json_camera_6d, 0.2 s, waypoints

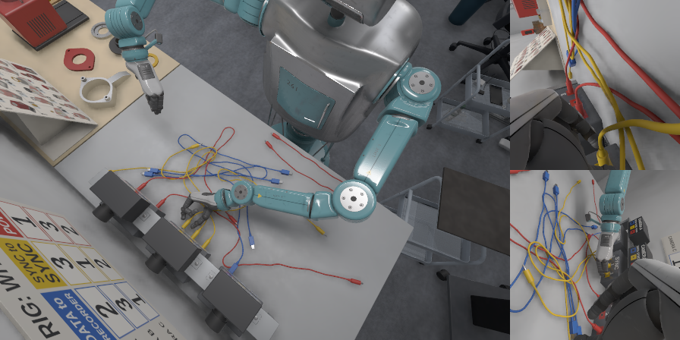R -311 -195 743, -29 51 81, 56 78 -28, 12, tips 15 28 124, 15 66 125, 6 44 74. L -208 160 762, -55 80 23, 77 59 -23, 14, tips 15 -27 124, 15 -68 125, 6 -43 72. Base. Camera 809, 4 -37 -93
{"right": {"position": [-0.311, -0.195, 0.743], "rotation": [0.775, -0.374, 0.510, 0.562, 0.777, -0.284], "gripper": 0.012, "thumb": [0.015, 0.028, 0.124], "index": [0.015, 0.066, 0.125], "middle": [0.006, 0.044, 0.074]}, "left": {"position": [-0.208, 0.160, 0.762], "rotation": [0.322, -0.052, 0.945, 0.771, 0.594, -0.230], "gripper": 0.014, "thumb": [0.015, -0.027, 0.124], "index": [0.015, -0.068, 0.125], "middle": [0.006, -0.043, 0.072]}, "base": [0.000, 0.000, 0.000]}

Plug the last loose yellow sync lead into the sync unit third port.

{"right": {"position": [-0.311, -0.194, 0.743], "rotation": [0.769, -0.374, 0.519, 0.567, 0.774, -0.283], "gripper": 0.013, "thumb": [0.015, 0.027, 0.124], "index": [0.015, 0.065, 0.125], "middle": [0.006, 0.044, 0.073]}, "left": {"position": [-0.216, 0.166, 0.757], "rotation": [0.291, -0.051, 0.955, 0.782, 0.588, -0.207], "gripper": 0.011, "thumb": [0.015, -0.027, 0.124], "index": [0.015, -0.065, 0.125], "middle": [0.006, -0.043, 0.074]}, "base": [0.000, 0.000, 0.000]}
